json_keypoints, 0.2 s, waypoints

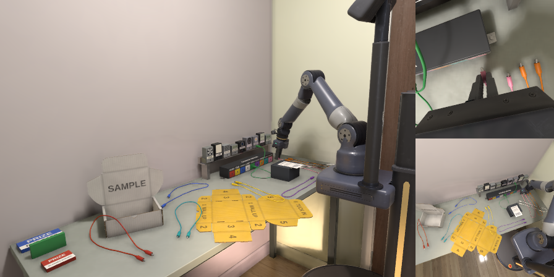R 567 -185 42, 22 0 -97, -1 -100 0, 10. Base. Camera -391 1384 549, 69 -69 -20, -71 -70 -4
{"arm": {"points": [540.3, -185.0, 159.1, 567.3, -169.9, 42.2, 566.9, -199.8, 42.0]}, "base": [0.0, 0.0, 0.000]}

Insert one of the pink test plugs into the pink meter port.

{"arm": {"points": [554.0, -181.8, 147.8, 581.9, -171.6, 31.1, 581.7, -191.6, 31.0]}}
